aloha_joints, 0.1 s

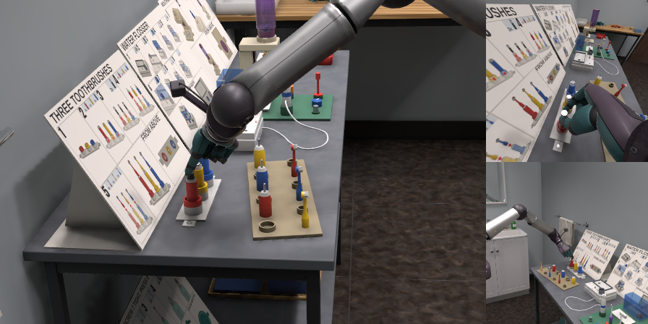R joints 0 66 9 56 117 -66 -24, 750 -98 104, 48 -18 -86, -35 -94 -1, 1, tips 15 36 124, 16 60 125, 6 45 63, -10 43 56, -22 42 51. Torso joints 700. Base. Camera 817 1308 718, -11 -91 -40, -99 14 -5
[-0.001, 1.151, 0.165, 0.980, 2.049, -1.146, -0.412, 0.02, 0.015, 0.036, 0.124, 0.016, 0.060, 0.125, 0.006, 0.045, 0.063, -0.010, 0.043, 0.056, -0.022, 0.042, 0.051, 0.700, 0.000, 0.000, 0.000]

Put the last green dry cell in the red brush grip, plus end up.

[-0.002, 1.164, 0.164, 0.976, 2.045, -1.141, -0.403, 0.00, 0.016, 0.046, 0.121, 0.018, 0.048, 0.122, 0.006, 0.045, 0.063, -0.010, 0.042, 0.056, -0.021, 0.042, 0.051, 0.700, 0.000, 0.000, 0.000]
